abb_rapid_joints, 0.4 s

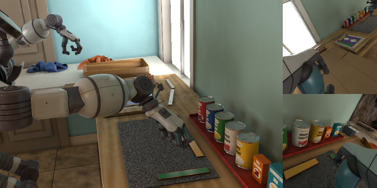R joints 145 72 -116 98 56 -75 101, 791 -586 60, 17 6 -98, 43 -90 2, 19, tips 24 30 133, 25 86 135, 9 55 92. L joints 148 104 -86 127 109 -76 5, 479 441 221, -7 -16 -98, -91 41 0, 19, tips 25 -31 133, 25 -86 135, 9 -54 93. Torso joints 295. Camera 448 -1509 641, 22 91 -35, 97 -26 -6
T_ROB_R: MoveAbsJ [145.3,71.6,-116.0,98.2,55.6,-75.1,100.7], vmax, fine, tool0;
T_ROB_R: g_MoveTo 19.3;
T_ROB_R: Set_thumb [24.4,30.4,133.1];
T_ROB_R: Set_index [25.3,85.5,134.8];
T_ROB_R: Set_middle [8.9,54.7,92.3];
T_ROB_L: MoveAbsJ [147.6,103.9,-85.9,127.1,109.4,-76.0,5.1], vmax, fine, tool0;
T_ROB_L: g_MoveTo 18.7;
T_ROB_L: Set_thumb [24.6,-31.1,133.1];
T_ROB_L: Set_index [25.2,-85.9,135.1];
T_ROB_L: Set_middle [8.8,-54.4,92.8];
Set_torso [295.0];

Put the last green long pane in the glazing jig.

T_ROB_R: MoveAbsJ [142.9,68.3,-116.6,86.6,58.2,-85.3,115.9], vmax, fine, tool0;
T_ROB_R: g_MoveTo 19.1;
T_ROB_R: Set_thumb [24.5,30.2,133.1];
T_ROB_R: Set_index [25.3,85.6,134.8];
T_ROB_R: Set_middle [8.9,54.5,91.7];
T_ROB_L: MoveAbsJ [147.7,103.9,-85.8,127.1,109.4,-76.1,5.2], vmax, fine, tool0;
T_ROB_L: g_MoveTo 18.6;
T_ROB_L: Set_middle [8.2,-54.0,92.1];
